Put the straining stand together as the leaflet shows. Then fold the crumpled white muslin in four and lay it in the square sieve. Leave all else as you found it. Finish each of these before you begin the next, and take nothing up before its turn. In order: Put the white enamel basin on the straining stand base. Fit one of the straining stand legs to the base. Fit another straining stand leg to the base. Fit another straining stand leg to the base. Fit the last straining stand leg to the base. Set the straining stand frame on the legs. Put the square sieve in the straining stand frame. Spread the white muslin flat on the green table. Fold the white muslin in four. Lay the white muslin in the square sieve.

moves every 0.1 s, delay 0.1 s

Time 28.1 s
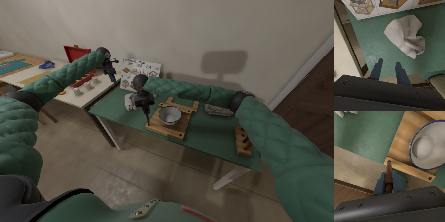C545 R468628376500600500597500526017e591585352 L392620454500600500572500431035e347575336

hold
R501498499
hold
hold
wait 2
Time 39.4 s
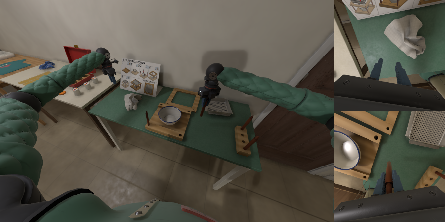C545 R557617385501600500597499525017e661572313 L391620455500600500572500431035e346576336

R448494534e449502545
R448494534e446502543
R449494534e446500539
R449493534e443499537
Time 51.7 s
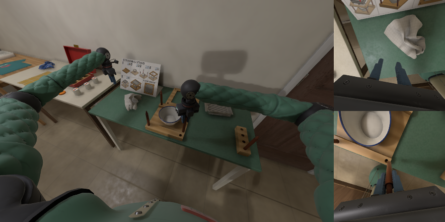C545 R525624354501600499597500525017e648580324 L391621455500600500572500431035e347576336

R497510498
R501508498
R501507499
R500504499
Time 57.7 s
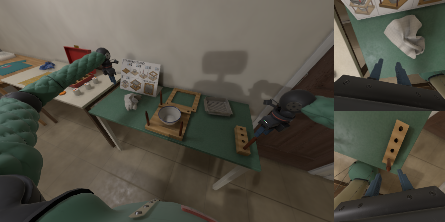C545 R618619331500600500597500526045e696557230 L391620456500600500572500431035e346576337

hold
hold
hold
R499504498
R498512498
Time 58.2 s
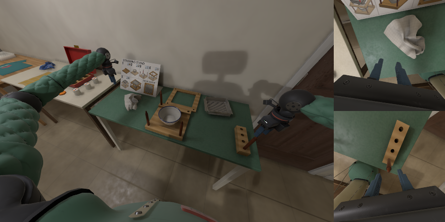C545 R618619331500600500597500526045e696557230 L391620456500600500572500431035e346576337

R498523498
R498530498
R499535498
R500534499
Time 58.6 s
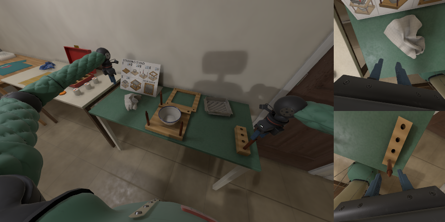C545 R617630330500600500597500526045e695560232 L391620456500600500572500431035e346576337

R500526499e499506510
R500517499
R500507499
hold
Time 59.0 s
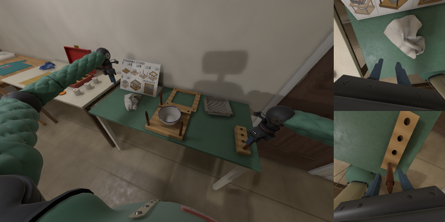C545 R617639330500600500597500526045e695561233 L391620456500600500572500431035e346576337

hold
R500499499500500500460
R500499499500500500460
R500499499500500500460
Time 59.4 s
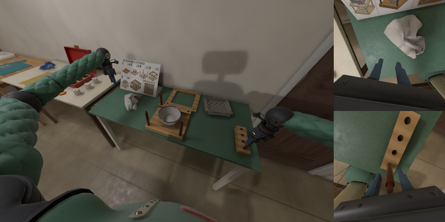C545 R618640330500600500597500526029e695561233 L391620456500600500572500431035e346576337

R500499499500500500471
hold
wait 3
R499490499
R499480500
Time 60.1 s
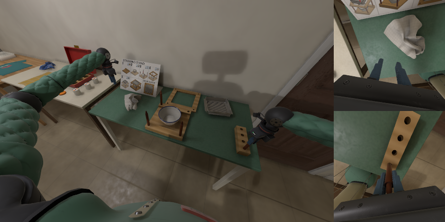C545 R618640330500600500597500525017e695561233 L391620456500600500572500431035e346576337

R498466501
R494458505
R481463519
R468478534
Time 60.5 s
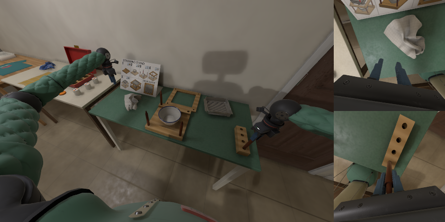C545 R616626332500600500597500525017e695560237 L391620456500600500572500431035e346576337

R459491544e487518575
R458496547
R458498545
R457498543
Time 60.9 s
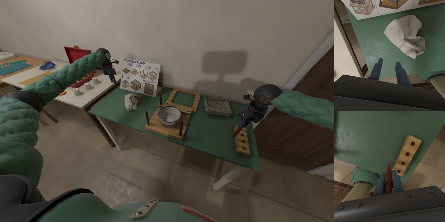C545 R602623348500600499597500525017e691565258 L391621456500600500572500431035e346576337

R457497544
R458498544
R458498544e466510562
R458498545
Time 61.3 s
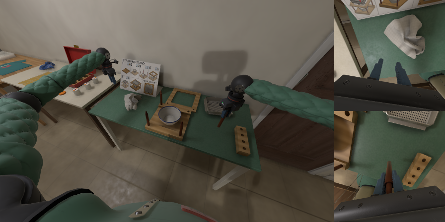C545 R584623366500600499597500525017e681571285 L391620455500600500572500431035e346576336

R457498546
R458499545501500500500
R460498544
R459497544e456503549
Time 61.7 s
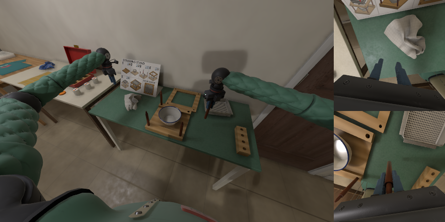C545 R564623388500600499597500526017e662575312 L391621455500600500572500431035e346576336

R460497543e455501546
R461499542e453503543
R470507533e461507532
R481514521e473509520
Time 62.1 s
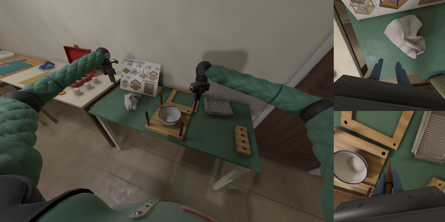C545 R548623406500600499597500526017e645575328 L391620455500600500572500431035e346575336

R493514508
R500510501
R502508499
R501507499
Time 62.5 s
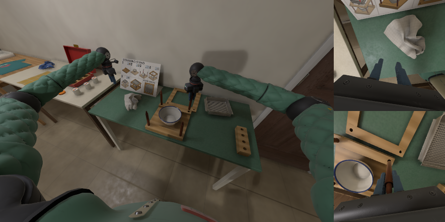C545 R545628409500600500597500526017e643577329 L392620454500600500572500431035e346575335

R500505499
hold
hold
hold
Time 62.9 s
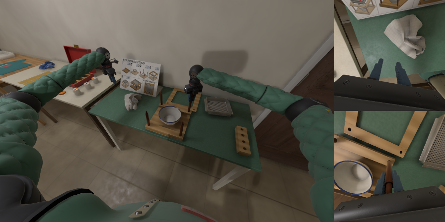C545 R544630409500600500597500526017e643578329 L391620455500600500572500431035e346575335

hold
hold
R502498499
hold
R502498499
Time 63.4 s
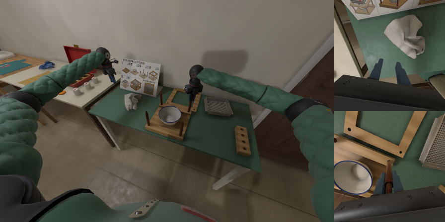C545 R545630409500600500597500526017e643578329 L391620455500600500572500431035e346575336

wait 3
R501501498
R500503498
R500506498
R500508498
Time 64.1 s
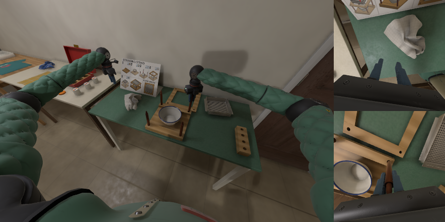C545 R545631409500600500597500526017e643579329 L391620455500600500572500431035e346575336

R501512498
R501514499
R502516499499500500500
R501515499
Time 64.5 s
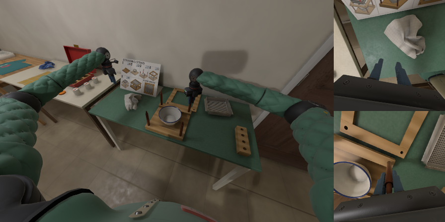C545 R545636409500600500597500526017e643581328 L391620455500600500572500431035e346575336

R501509498
R501502498
R501500498
hold
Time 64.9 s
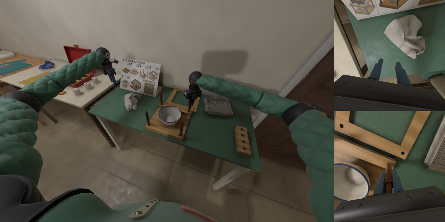C545 R545640409499600500597501526017e643583328 L391620455500600500572500431035e346575336

R501500498500500500528
hold
hold
hold
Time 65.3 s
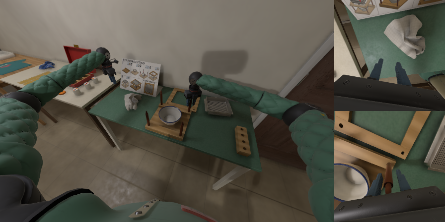C545 R545641409499600500597501525045e643584327 L391620455500600500572500431035e346575336

R500496499
R500489499
R501478499e496490506
R501462499e496483508
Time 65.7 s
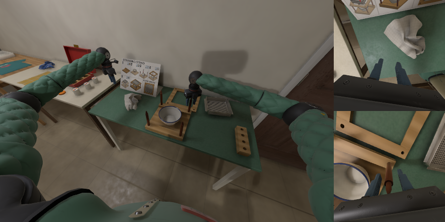C545 R545638409500600499597501526045e643583328 L391620455500600500572500431035e346575336

R500450501500501500525e494480510
R494454511500504500500e485482516
R488470525500507500500
R481498537500511500500
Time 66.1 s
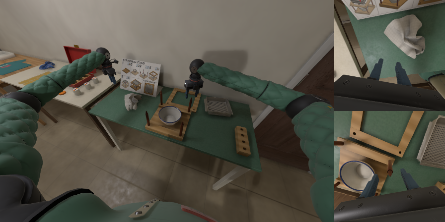C545 R543621412500600500598500522070e642575331 L391620455500600500572500431035e346575336

R477521545500514500500
R475532548500515500500
R475534549501515500500e444514527
R476533548501515500500
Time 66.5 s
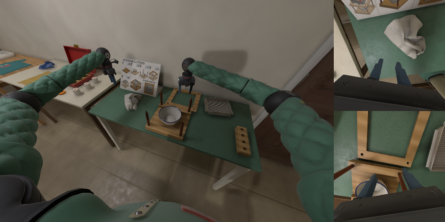C545 R532631434499600498600501500070e621578342 L391621454500600500572500431035e347575335

R476533547501515500500
R475533548502515500500
R475533548502514499500
R476531546502514499500
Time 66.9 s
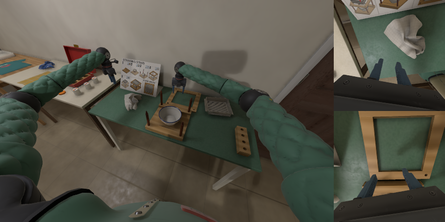C545 R523644451499600499598500482070e603582349 L392620454500600500572500431035e346575335

R478529543502513500500
R484522532502510500500
R490514520501507500500
R497505508
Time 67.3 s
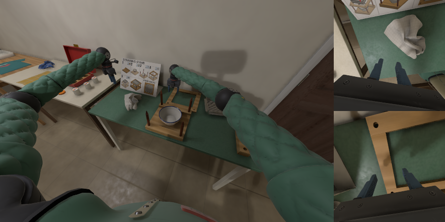C545 R515655467500600499594500466070e576584354 L392620454500600500572500431035e347575335

R500501501
hold
hold
R501504498
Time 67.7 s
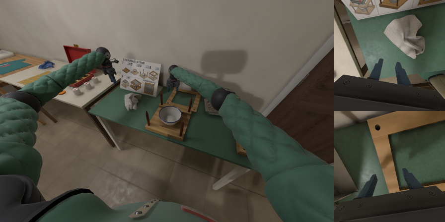C545 R514656469500600499593500464070e570584355 L392620454500600500572500431035e347575335

R500510498501500500500
R500517497
R500520497501500499500e468506499
R500519497e466503500
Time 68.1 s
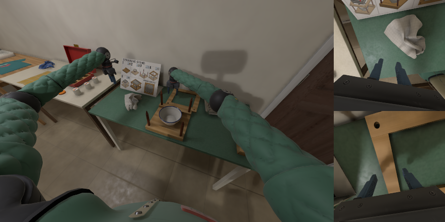C545 R514662469500600500593500464070e569586354 L392620454500600500572500431035e347575335

R500513498501500500500e468504500
R501505498
R501501497
hold
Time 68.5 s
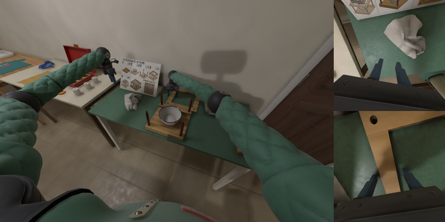C545 R514667469500600501593500464070e567588354 L392620454500600500572500431035e347575335

R500497497500500500460
R501497497500500500460
R501497498500500500460
R502498498500500500460
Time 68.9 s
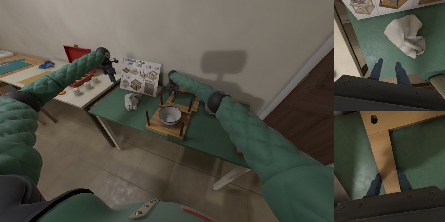C545 R514667469500600501593500464042e567588354 L392620454500600500572500431035e347575335

R501498498500500500490
R501498497500500500490
R501498497500500500490
hold
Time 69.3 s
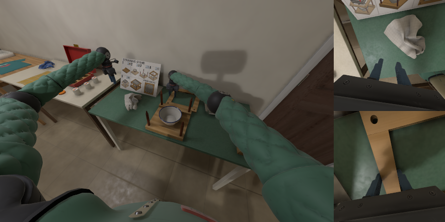C545 R514667469500600500593500464042e567588354 L392620454500600500572500431035e347575335

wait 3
R501490498
R501481498
R502465498
R501453498500500499500
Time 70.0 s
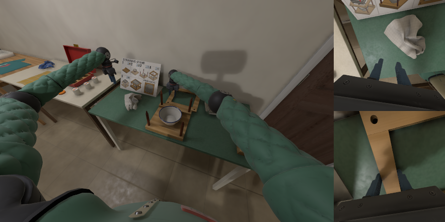C545 R514663469499600501593501464042e571586354 L392620454500600500572500431035e347575335

R501444498
R499442497e489473507
R499444495e490473507
R498445493e491475506
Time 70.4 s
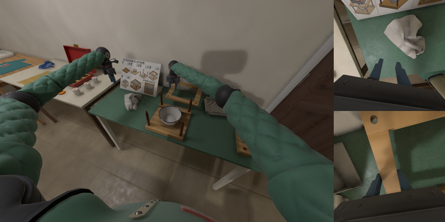C545 R514642468499600501593501463042e577576356 L392620454500600500572500431035e347575335

R494448486e497479503
R491450479e502481502
R486458469
R482464462
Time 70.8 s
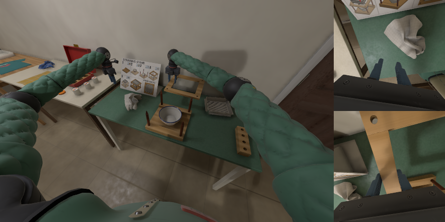C545 R511624464499600501593501463042e583569356 L392620454500600500572500431035e347575335

R478475456
R476483453e503503499
R475491451e501506499
R475494450e500507499
